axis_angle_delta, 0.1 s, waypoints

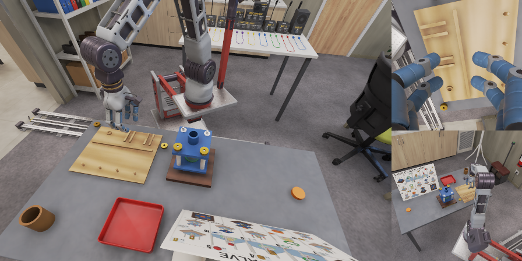R 542 -414 957, 0 1 -100, 72 -69 0, 40, tips 18 -28 146, 18 28 146, -18 27 146, -18 -28 146. Base. Camera 1062 -397 1422, -60 31 -73, 43 90 4

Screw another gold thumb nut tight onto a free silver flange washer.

position: -8.4 -5.0 -3.6; rotation: -0.06 0.06 -1.00 7.7; gripper: 4.0; thumb: 0.0 0.0 0.0; index: 0.0 0.0 0.0; middle: 0.0 -0.1 0.0; ring: 0.0 0.1 0.0
base: 0.0 0.0 0.0
